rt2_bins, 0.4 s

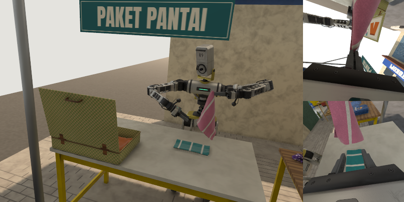R 482 -62 251, -8 86 -50, 100 9 0, 49. L 453 116 461, 20 -98 -9, 98 20 -1, 3. Base. Camera 1986 142 808, -91 -30 -28, -33 94 6

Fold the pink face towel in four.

0 128 128 128 128 128 128 142 126 127 128 127 127 118 251 128 128 128
